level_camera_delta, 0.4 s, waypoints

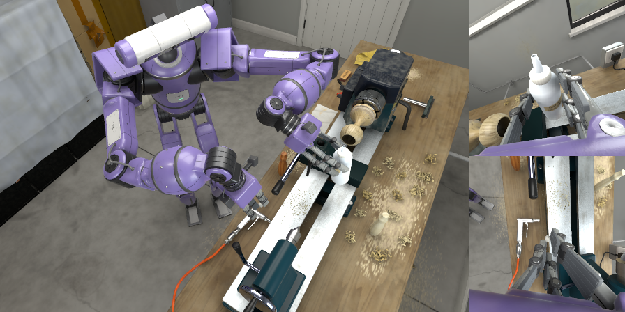R 18 830 452, 34 94 4, 64 -20 -74, 4. L 265 734 542, 80 42 -43, -54 18 -82, 50. Camera 1050, -4 79 61, 100 6 0

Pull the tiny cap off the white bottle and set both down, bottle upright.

R477601492483490512496 L544510514487480516496
